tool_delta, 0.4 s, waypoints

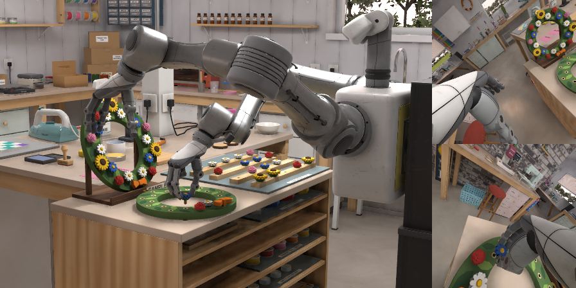R -84 493 1842, 0 100 0, -88 0 -48, 23, tips 15 30 133, 26 71 135, 6 69 135, -11 47 60. L -240 269 1594, 0 100 0, 84 0 -54, 104, tips 9 10 133, 25 -112 135, 6 -113 135, -11 -113 131. Base. Camera 1421, 0 19 98, 100 -1 0

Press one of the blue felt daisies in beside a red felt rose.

R500500523500500500484t499522493i498488497m500488495r500500500 L500500500500500500500 B500501500
